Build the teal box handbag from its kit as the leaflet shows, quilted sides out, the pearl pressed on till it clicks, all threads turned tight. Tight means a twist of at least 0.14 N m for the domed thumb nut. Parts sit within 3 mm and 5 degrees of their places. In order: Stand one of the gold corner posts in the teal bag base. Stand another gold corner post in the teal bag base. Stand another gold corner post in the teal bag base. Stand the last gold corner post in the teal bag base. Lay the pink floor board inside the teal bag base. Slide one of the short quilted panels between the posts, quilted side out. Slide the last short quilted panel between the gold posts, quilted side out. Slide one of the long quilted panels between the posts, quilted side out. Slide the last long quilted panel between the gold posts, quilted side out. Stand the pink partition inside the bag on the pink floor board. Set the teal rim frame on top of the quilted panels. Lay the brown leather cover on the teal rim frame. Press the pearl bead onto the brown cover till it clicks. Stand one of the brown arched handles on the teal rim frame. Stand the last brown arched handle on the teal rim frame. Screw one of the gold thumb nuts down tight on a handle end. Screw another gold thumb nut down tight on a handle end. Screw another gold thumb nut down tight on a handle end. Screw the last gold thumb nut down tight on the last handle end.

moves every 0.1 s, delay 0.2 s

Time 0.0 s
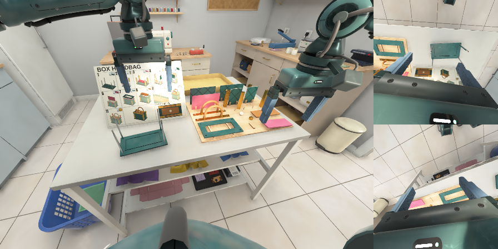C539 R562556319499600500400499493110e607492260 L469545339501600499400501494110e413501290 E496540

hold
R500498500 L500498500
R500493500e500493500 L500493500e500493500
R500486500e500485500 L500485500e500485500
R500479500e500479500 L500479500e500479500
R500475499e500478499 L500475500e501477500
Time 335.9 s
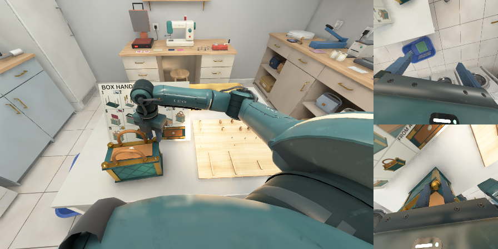C545 R471606337499600499593500463029e546563337 L367539284501600501460501408110e379505213 E471546

R500462500e497469509
R500464500e500464509
R500474500
R500485501
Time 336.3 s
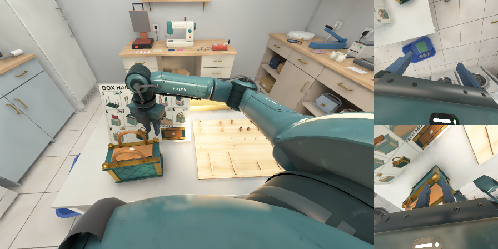C545 R471594337499600499593500464029e545556339 L367541284501600500460501408110e379506212 E471546

R500494500
hold
hold
hold
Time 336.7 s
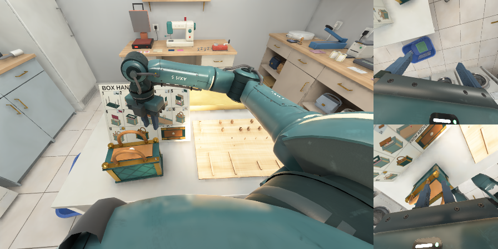C545 R471588337499600499593500464029e545549341 L367540284501600500460501408110e379506212 E471546

B498496500
B496490500
B493482500
B491476500
B489471500
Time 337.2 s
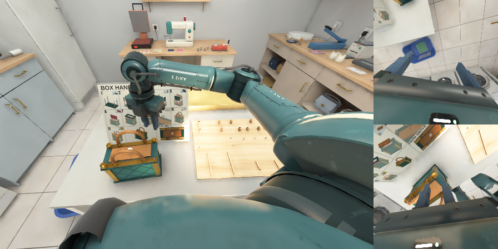C546 R468591334500600499594500465029e543552338 L365544280501600501461501408110e378509208 E471546

B487468500
B486466500
R501500500 B487466500
B488467500
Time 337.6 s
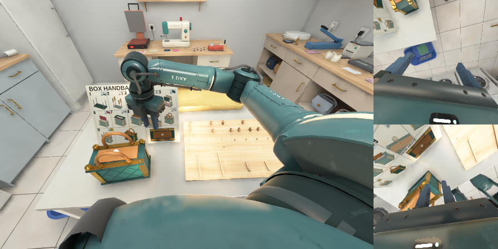C546 R468589337499600499593500464029e541549340 L365541283501600500461501408110e376506211 E471546

B489471500
B490476500
B493483500
B496490500
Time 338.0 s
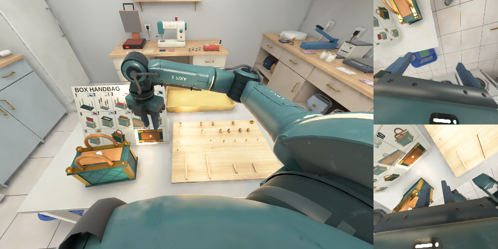C546 R465591334499600499593500464029e538552338 L362543280501600500461501408110e373509208 E471546

hold
hold
hold
hold
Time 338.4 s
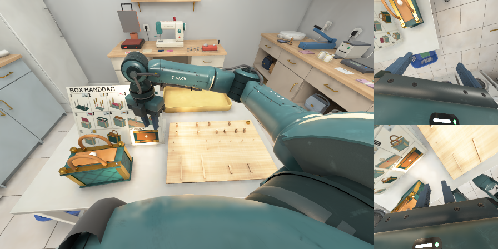C546 R467591335499600499593500463029e541551338 L363543282501600500460501408110e375508210 E471546

hold
R503500501500499500500
R507500503500496500507
R517500508500491500500
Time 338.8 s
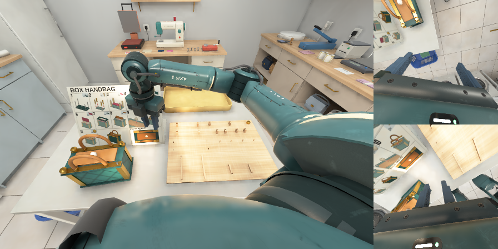C546 R467591335499600499593500463029e541551338 L363543282501600500460501408110e375509210 E471546

R529500513500485500500
R541500519500479500500
R550500523500474500500
R555500525499472500500
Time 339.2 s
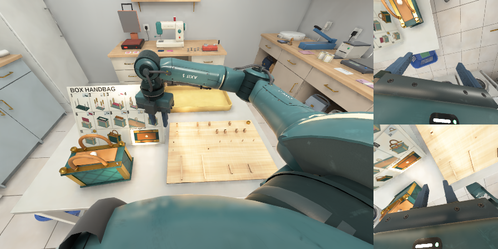C546 R476591339499600499598501479036e548551339 L363543282501600500460501408110e375509211 E471546

R556500525499471500500
R556500525500470499500
R556500525500470499500
R556500525500471500500
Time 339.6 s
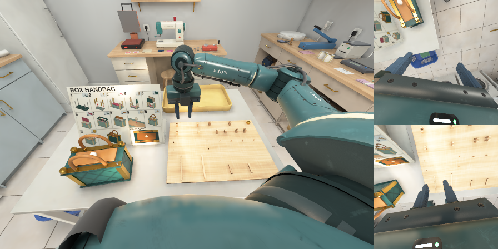C546 R499591350499600499598501520036e570550335 L363543282501600500460501408110e375509210 E471546

R556500526500471500500
R556500526500470500500
R556500526500470500500
R556501526500470500500
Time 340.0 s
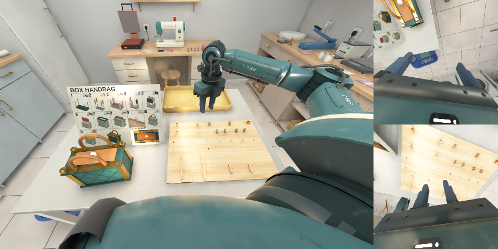C546 R523591360500600499581501559036e587547327 L363543282501600501460501408110e375509211 E471546

R556503525500470499500
R557509525500470499500
R556517526501470500500
R556529526501470500500
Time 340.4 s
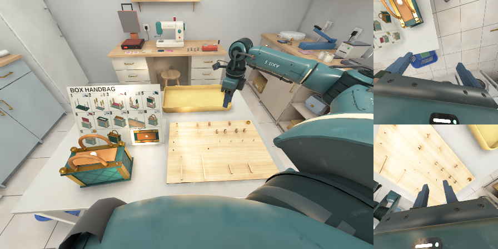C546 R547592371500600499548501588036e598545319 L363543282501600501460501408110e375509211 E471546

R556539526500470500500
R556544525500471500500
R554545525501472500500
R547546521501474499500
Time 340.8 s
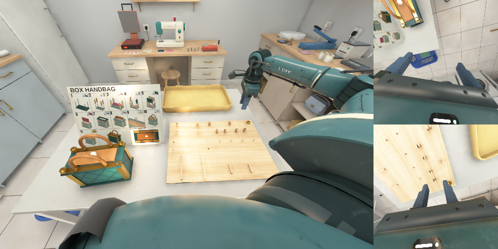C546 R571605382500600499507501600036e603545315 L363543282501600501460501408110e375509211 E471546

R538545517501479499500
R525541512501486500500e486513511
R513534507500492500500
R504522504
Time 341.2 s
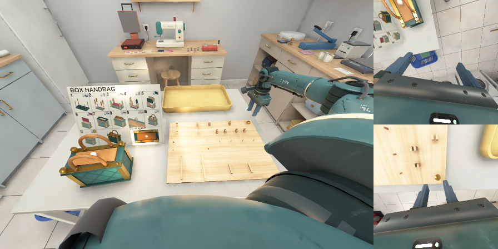C546 R590624390500600500474500597036e600550317 L363543282501600501460501408110e375509210 E471546

R500512501
hold
R499501500
hold
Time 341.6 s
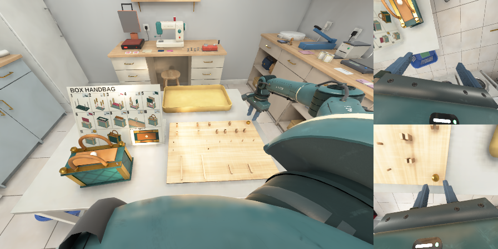C546 R592633391500600499470501595036e595554320 L363543282501600500460501408110e375509210 E471546

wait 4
R499500500
hold
hold
hold
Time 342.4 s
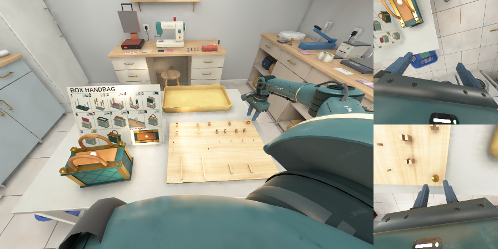C546 R592633391500600500470500595036e595554320 L363543282501600500460501408110e375509210 E471546

R500502500
R499505499501499500500
R498511499
R499517499
R499520499
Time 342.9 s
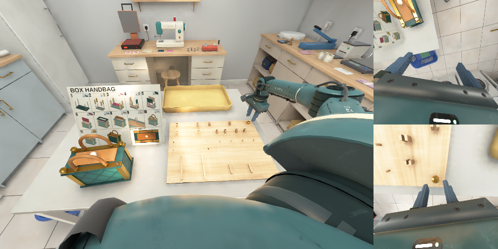C546 R591634391500600500469500595036e595555320 L363543282501600500460501408110e375509210 E471546

R499519500
R500513500
R500507500
hold
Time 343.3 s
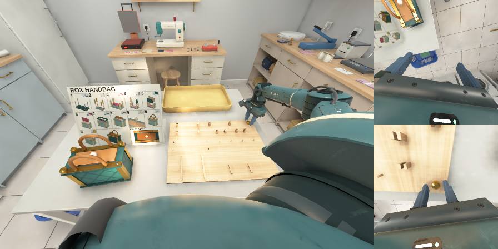C546 R591642391500600500469500595036e593558321 L363543282501600500460501408110e375509210 E471546

R500501500
R501500500500500500464
hold
R500500500
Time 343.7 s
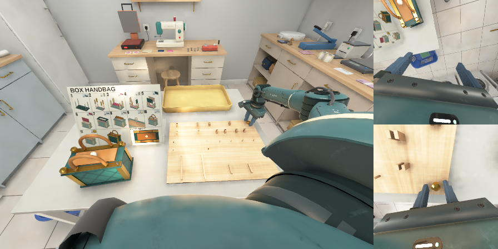C546 R591643391500600500469500595035e592559321 L363543282501600500460501408110e375509210 E471546

hold
hold
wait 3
R500497500 L499500498500499500500
R500492500 L496500494500498500500
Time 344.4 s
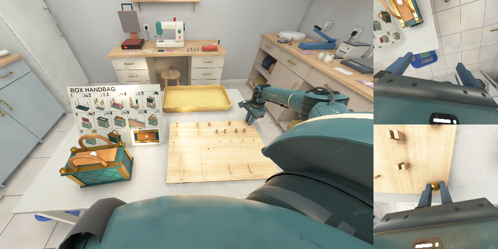C546 R591643391500600500469500595021e592559321 L363543282501600500460501408110e375509210 E471546

R500481500 L490500486500496500500
R498470499 L484500478500493500500
R493461496500497500500 L478500470500491500500
R484456492500493501500 L475500465500489500500
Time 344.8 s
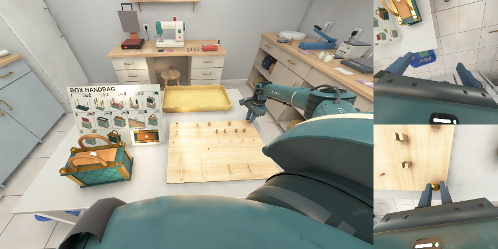C546 R591638391500600501469499595021e594557321 L360543278501600500464501407110e374509208 E471546

R472454485500487501500 L477500467500490500500
R460455479499482500500 L482501473500492500500
R451461474499478500500 L488500483500495500500
R446468472499476500500 L494500492500497500500
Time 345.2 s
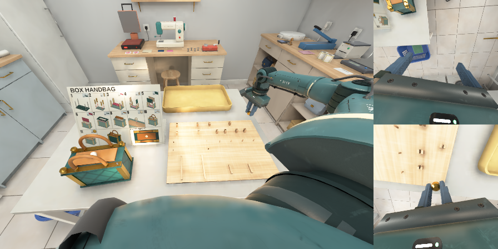C546 R582619386500600501456499590021e601549316 L350543265501600501478501402110e373514199 E471546

R444479471499475500500 L498500498
R444489471499474501500
R443497471499474501500 L500500500
R443500470499474501500
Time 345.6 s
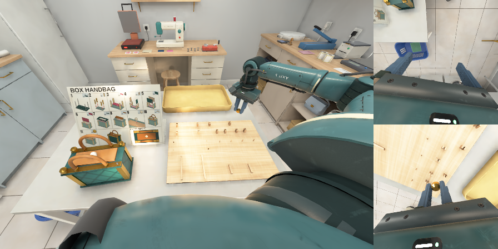C546 R560607375500600501428500569021e604545314 L348543261501600501482501402110e373516196 E471546

R443501470499474500500e483505516
R444500470500475500500
R444500471500475500500
R445500471499475500500
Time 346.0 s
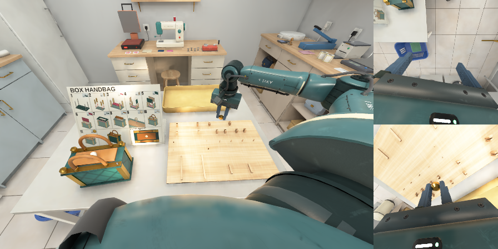C546 R536607362500600500407500537021e599547318 L348543261501600501482501402110e373516196 E471546

R445500471500475500500
R444500470500474501500
R444500470500474501500
R445500471500475500500
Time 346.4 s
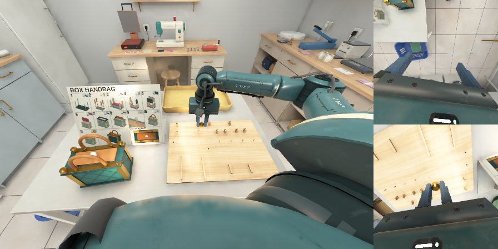C546 R512606350500600501400500501021e587551327 L348543261501600501482501402110e373516196 E471546

R445500471500475500500
R445500471500475500500e446504513
R445500471500475500500e444503509
R445500471500475500500e443502505
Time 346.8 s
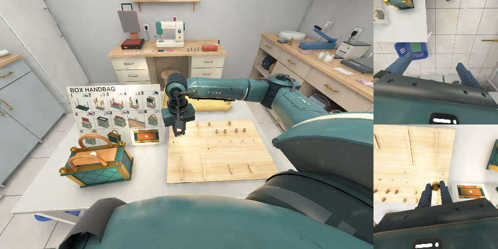C546 R489606337500600500407500464021e567556335 L348543261501600501482501402110e373516196 E471546

R445500471500475500500
R445500471500475500500
R445500471500475501500
R446500471500475501500
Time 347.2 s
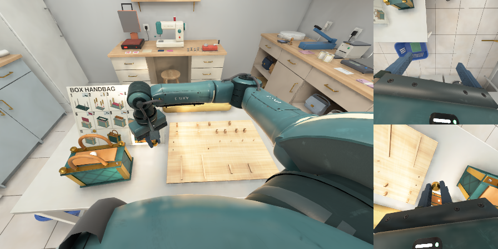C546 R465606325501600500426501433021e542556337 L348543261501600501482501402110e373516196 E471546

R450500473500477500500
R456499477500480500500
R468499484500486501500
R481500490500491501500
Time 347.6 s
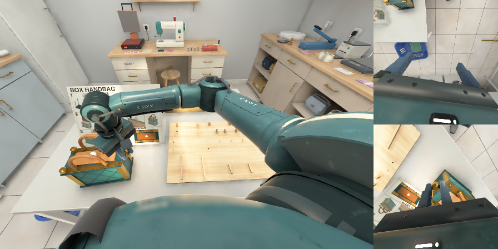C546 R443606313501600500454501411021e518555332 L348543261501600501482501402110e373516196 E471546

R492502496
R497503499
R499503500500500500500
R500501500
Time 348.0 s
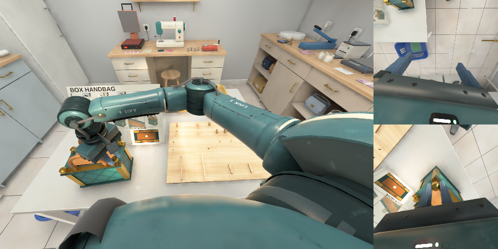C546 R436607310500600500464500407021e509554328 L348543261501600501482501402110e373516196 E471546

hold
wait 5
R500501500
R501502499499500500500
R501504499
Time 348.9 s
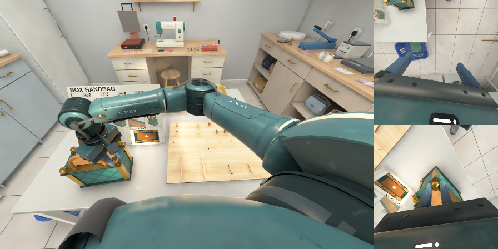C546 R436607310500600500464500407021e509555328 L348543261501600501482501402110e373516196 E471546

R501505499
R501506499
R501505500
R500505500
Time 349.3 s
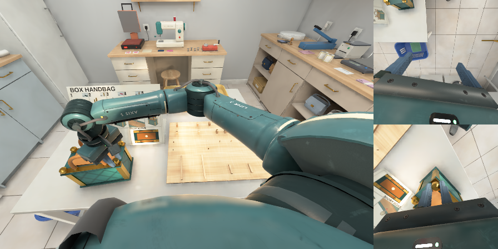C546 R436609309500600499464499407021e509555328 L348543261501600501482501402110e373516196 E471546

R500504500
R500503500
hold
hold
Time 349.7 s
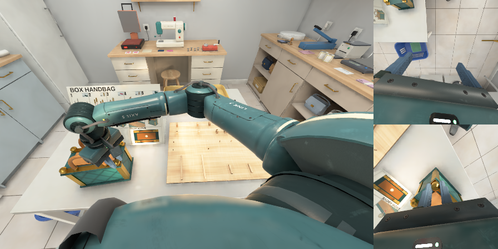C546 R436611309500600499464499407021e509556328 L348543261501600501482501402110e373516196 E471546

R500501500500512500500
R500501500500526500500
R500501500500541500500
R500501500500553500500e500510497
R500501500500559500500
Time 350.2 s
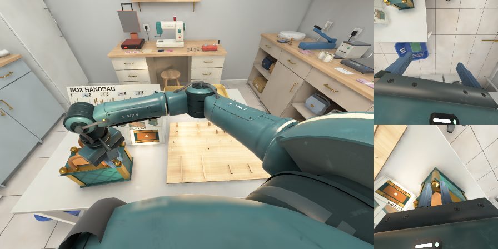C546 R436611309500600499448499414021e509557328 L348543261501600501482501402110e373516196 E471546

R500501500500560500500
R500501500500560499500
R500501500500559499500
R501501500500559500500e500512496
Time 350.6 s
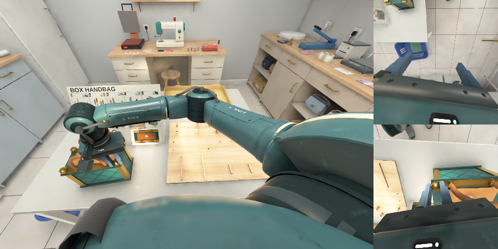C546 R436611309500600499402500479021e510561327 L348543261501600501482501402110e373516196 E471546

R501501500500560500500
R501501500500560499500
R501501500500560499500
R501501500500560499500
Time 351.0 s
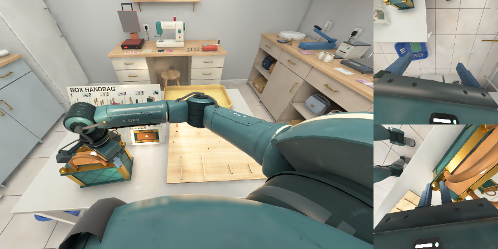C546 R436611309500600499421500561021e510565325 L348543261501600501482501402110e373516196 E471546

R501501500500560499500e500505497
R501501500500560499500
R501501500500560499500e500504498
R501501499500559499500e501499501
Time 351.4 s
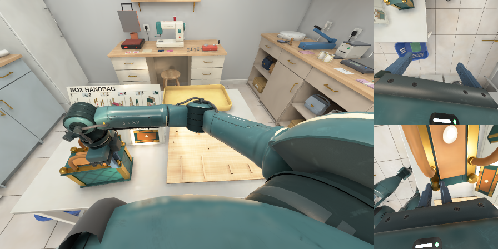C546 R436611309500600499485501599021e509568324 L348543261501600501482501402110e373516196 E471546

R501501499500559500500
R501501499500560500500e501499501
R501501499500560499500
R501501499499559499500e500502499
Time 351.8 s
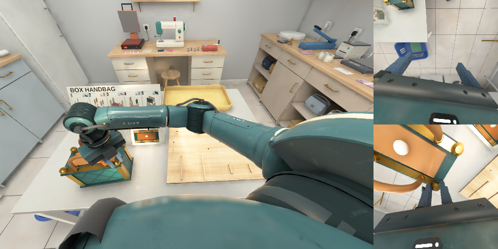C546 R436611309500600499574501568021e509569323 L348543261501600501482501402110e373516195 E471546

R501501499499559500500e500500500
R500501499500559500500
R500501499500558499500 L500500500
R500501499499548500500
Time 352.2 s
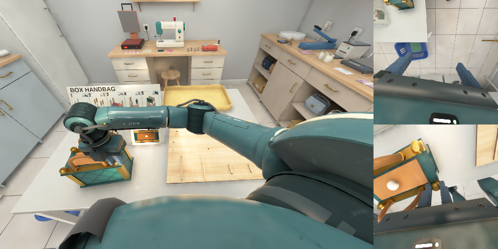C546 R436611310500600499599500488021e510569323 L348543261501600501482501402110e373516195 E471546

R500501499500535500500
R500501499500519500500
hold
hold
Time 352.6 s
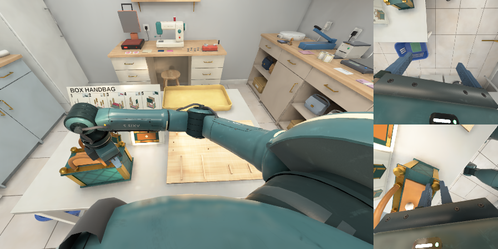C546 R436611310500600499568500427021e509572321 L348543261501600501482501402110e373516196 E471546

hold
R500501499499499500510
R500501499499499500506
hold
